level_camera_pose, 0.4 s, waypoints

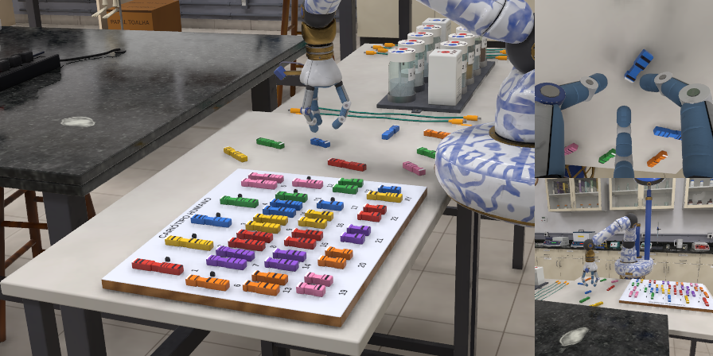R 91 595 1897, 1 100 1, 66 -1 75, 41, tips 0 -29 146, 24 14 146, -24 14 146. Base. Camera 1506, -2 35 93, 100 5 0
R523649724501600501566499575041t500500500i500500500m500500500 B500500500

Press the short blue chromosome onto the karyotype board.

R523652728501600501571499571041t500501500m501500500
